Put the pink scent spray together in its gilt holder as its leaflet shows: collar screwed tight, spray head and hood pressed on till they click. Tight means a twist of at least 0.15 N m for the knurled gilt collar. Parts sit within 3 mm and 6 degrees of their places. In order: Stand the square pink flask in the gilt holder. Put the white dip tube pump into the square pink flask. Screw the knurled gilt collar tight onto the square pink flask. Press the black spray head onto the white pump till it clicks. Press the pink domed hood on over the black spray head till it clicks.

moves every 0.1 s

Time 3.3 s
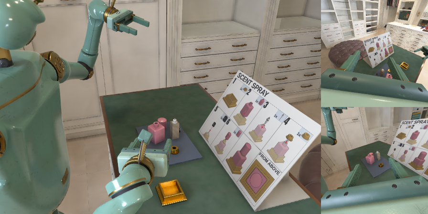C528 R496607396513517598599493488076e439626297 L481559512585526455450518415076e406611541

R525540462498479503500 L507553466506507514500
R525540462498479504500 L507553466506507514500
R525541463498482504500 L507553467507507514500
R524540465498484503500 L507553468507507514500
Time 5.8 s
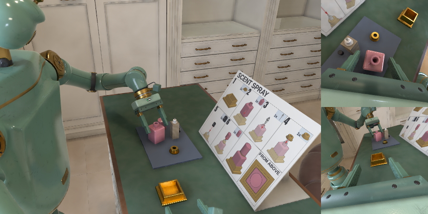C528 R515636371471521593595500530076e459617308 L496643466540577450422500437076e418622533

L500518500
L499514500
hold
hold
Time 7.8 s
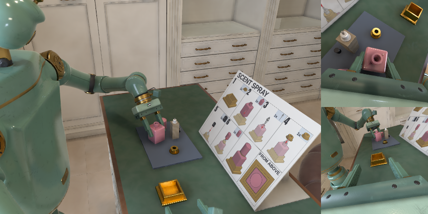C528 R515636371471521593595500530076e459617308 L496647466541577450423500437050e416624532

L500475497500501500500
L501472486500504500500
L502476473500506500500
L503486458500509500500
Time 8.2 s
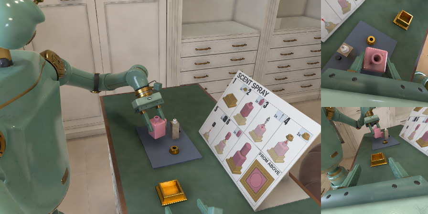C528 R514636371471521593595500530076e459617308 L497637460538577449420500441050e424622531

L504494448500512500500
L504497443500514500500
L504497443500514499500e538507463
L504499445499513499500e533507461
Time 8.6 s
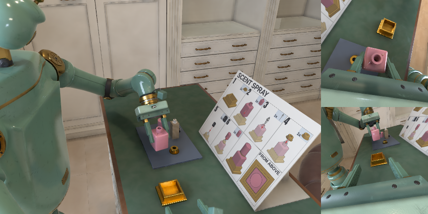C528 R515636371471521593595500530076e459617308 L500636437527577443410500457050e441625518

L503501448499511500500e528505463
L502502459499508500500
L502502471499506499500
L501501485
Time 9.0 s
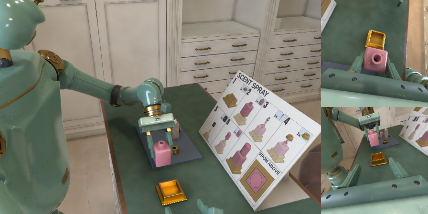C528 R515636371471521593595500530076e459617308 L501637419519577439405500469050e451626505

L500500495
hold
hold
L503499488
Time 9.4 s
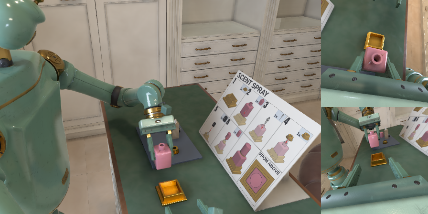C528 R515636371471521593595500530076e459617308 L502637418519577439405500470050e451626504

L507499476
L509499468
L510499467499500500500
L509500468
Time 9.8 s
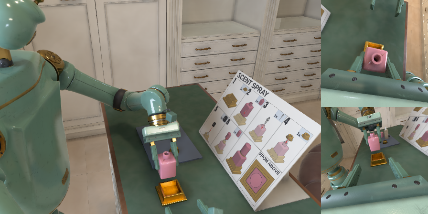C528 R515636371471521593595500530076e459617308 L506637406519577438404499470050e457625494

L508501471e508501472
L505506480
L502511490
L500512498
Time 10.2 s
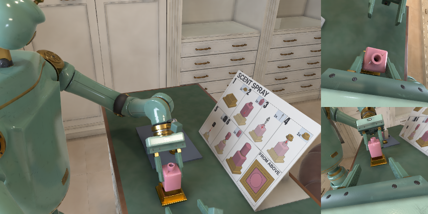C528 R515636371471521593595500530076e459617308 L508640397519576438405499470050e459626485

L499510501
L499510501
L499510500
L499509500
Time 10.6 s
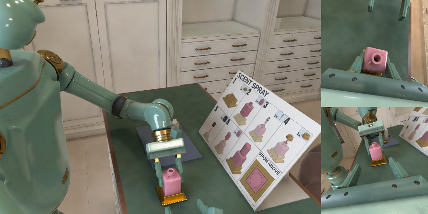C528 R515636371471521593595500530076e459617308 L508645397519576438405500470050e457629485

L500508500
L500505500
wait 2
L499501500500500501518
hold
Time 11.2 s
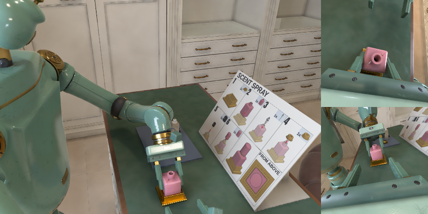C528 R515636371471521593595500530076e459617308 L509647397519576438405500470050e457629485

hold
hold
hold
hold
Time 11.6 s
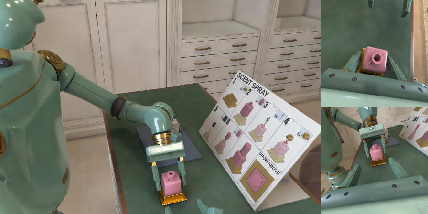C528 R515636371471521593595500530076e459617308 L508648397519576438405499470068e457630485

hold
hold
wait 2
L497487509
L495475519
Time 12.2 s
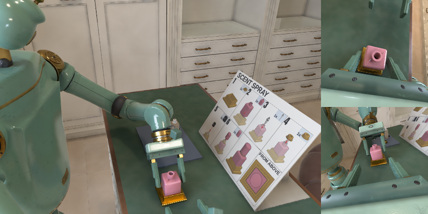C528 R515636371471521593595500530076e459617308 L508644399519576438405499470068e457629487

L496470529500497500500
L499473537500494500500e496492528
L502479550500489500500e489495535
L505485560501484500500e483496541
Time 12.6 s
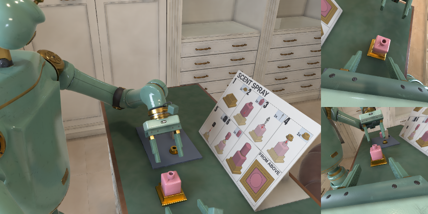C528 R515636371471521593595500530076e459617308 L507634417526576441409499458068e455625499

L507486566501481500500e479495543
L507484567500480499500e476493542
L507484567499480499500e473492540
L507484567499480499500e472491537
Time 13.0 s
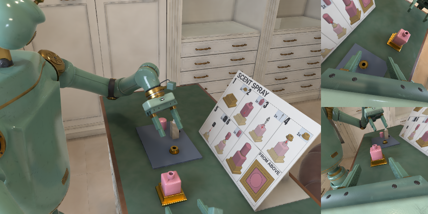C528 R515636371471521593595500530076e459617308 L510628446543575450425500434068e444623516

L507487567499481498500e470491534
L507491564499483498500e469493530
L505495553499487498500e473494522
L504497539499491499500e479496515
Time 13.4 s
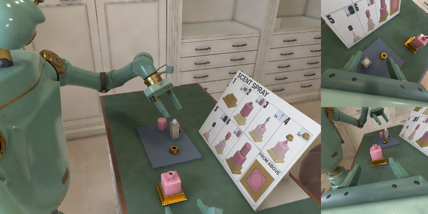C528 R515636371471521593595500530076e459617308 L512625470555573460441500419068e431620529

L502499522500495499500
hold
hold
hold
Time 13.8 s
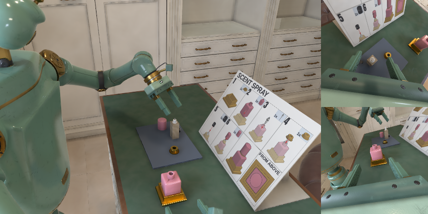C528 R515636371471521593595500530076e459617308 L512625474557573461443500418068e428620530

L503511497500500500468
L505522495
L505525496
L502521498
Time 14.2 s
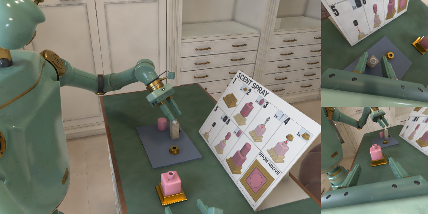C528 R515636371471521593595500530076e459617308 L514633472556573461443500418036e427623529

L500512499
L499504500
hold
hold
L500500500500500500464
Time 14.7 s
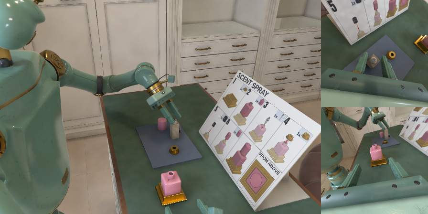C528 R515636371471521593595500530076e459617308 L514635472557573461443500418036e426624528

hold
hold
L499499500
hold
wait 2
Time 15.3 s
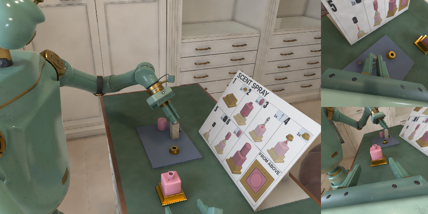C528 R515636371471521593595500530076e459617308 L514635472557573461443500418012e426624528

L500486500
L500472500
L499463500
L499461499e517483501
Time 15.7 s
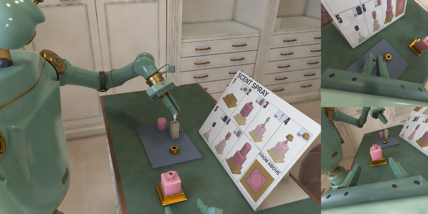C528 R515636371471521593595500530076e459617308 L514623472557573462443500418012e430620529

L499461496e519484499
L498465489500502501500
L495477470501510501500
L491489452501517501500
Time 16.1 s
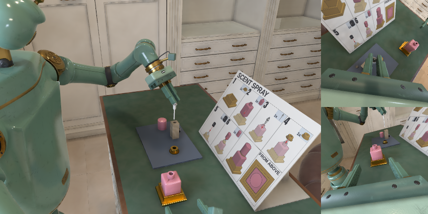C528 R514636371471521593595500530076e459617308 L513611463552574457436501423012e439613528

L489496442501521501500
L488499439500522501500e529503470
L487500438499523500500e528504466
L487499438499523500500e526503464
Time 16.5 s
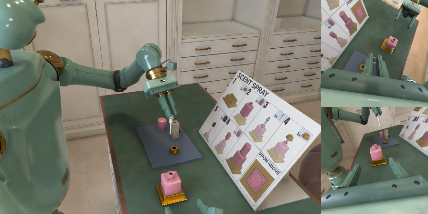C528 R515636371471521593595500530076e459617308 L508611437535575443415500448012e452613516

L487501439498521499500
L488503442498519499500
L491505454498515499500
L493504467498510499500
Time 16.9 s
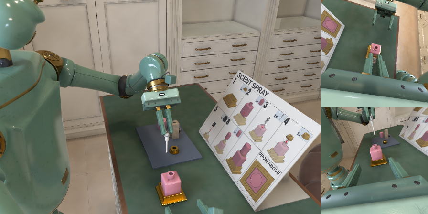C528 R515636371471521593595500530076e459617308 L505613415520573435404500471012e461613502

L496502483
hold
L499500500500501500500
hold
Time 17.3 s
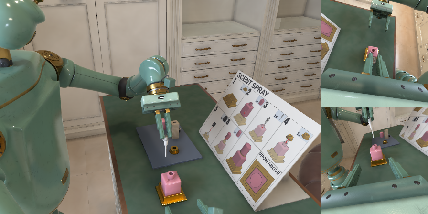C528 R515636371471521593595500530076e459617308 L504613412518573434403500474012e462614499

L500500500500500500500
L501499498
L503500489
L505500479
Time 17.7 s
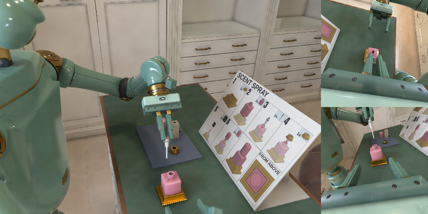C528 R515636371471521593595500530076e459617308 L505613409518573434404500474012e463614497

L507501472e509500475
L507501471
L505504478
L503508486
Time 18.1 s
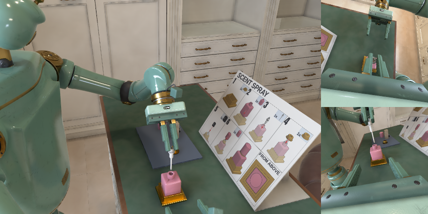C528 R515636371471521593595500530076e459617308 L508615398518573434404500474012e467613487

L501513494
L500517498
L500522501
L499527501
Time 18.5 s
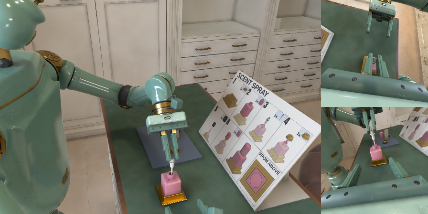C528 R515636371471521593595500530076e459617308 L509623398518573434404500474012e465617487

L499525500
L499521500
L499517500e492512499
L499514500
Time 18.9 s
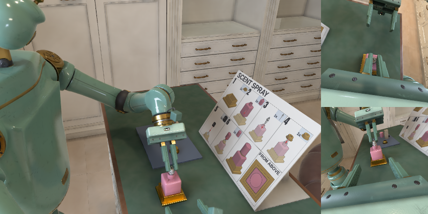C528 R515636371471521593595500530076e459617308 L508632397518573434404500474012e461623487

L500507500
hold
hold
L500501500500500500534
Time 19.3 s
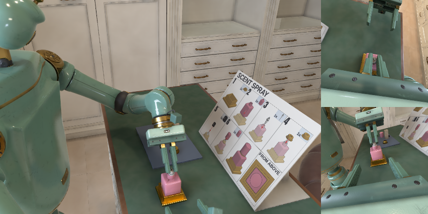C528 R514636371471521593595500530076e459617308 L508633397518573434404500474014e460624487

hold
hold
hold
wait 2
R498503509 L498488509
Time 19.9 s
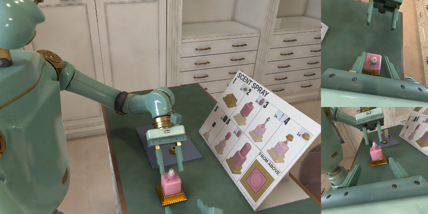C528 R515636371471521593595500530076e459617308 L509634397518573434404500474046e460624487

R496507520500501500500 L496478517
R495510529 L496477525501497502500
R495511531500501500500 L496484528503494506500
R496511527 L499497531508487512500
